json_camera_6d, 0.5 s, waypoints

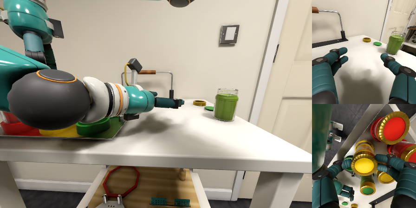R -242 -43 232, 1 97 25, -66 -18 73, 48, tips 0 -33 134, 12 30 132, -12 33 131. L 26 -13 310, 64 -4 76, 76 17 -63, 79, tips 0 49 145, 12 -47 146, -12 -47 146. Base. Camera 927, 0 -97 -25
{"right": {"position": [-0.242, -0.043, 0.232], "rotation": [-0.755, 0.178, -0.631, -0.655, -0.183, 0.733], "gripper": 0.048, "thumb": [0.000, -0.033, 0.134], "index": [0.012, 0.030, 0.132], "middle": [-0.012, 0.033, 0.131]}, "left": {"position": [0.026, -0.013, 0.310], "rotation": [0.106, -0.985, -0.136, 0.757, 0.169, -0.631], "gripper": 0.079, "thumb": [0.000, 0.049, 0.145], "index": [0.012, -0.047, 0.146], "middle": [-0.012, -0.047, 0.146]}, "base": [0.000, 0.000, 0.000]}

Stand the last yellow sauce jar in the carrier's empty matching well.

{"right": {"position": [-0.242, -0.021, 0.238], "rotation": [-0.755, 0.178, -0.632, -0.656, -0.182, 0.732], "gripper": 0.034, "thumb": [0.000, -0.006, 0.122], "index": [0.012, 0.012, 0.125], "middle": [-0.012, 0.011, 0.123]}, "left": {"position": [0.026, -0.013, 0.310], "rotation": [0.107, -0.986, -0.131, 0.758, 0.166, -0.631], "gripper": 0.079, "thumb": [0.000, 0.049, 0.145], "index": [0.012, -0.047, 0.146], "middle": [-0.012, -0.047, 0.146]}, "base": [0.000, -0.001, 0.000]}
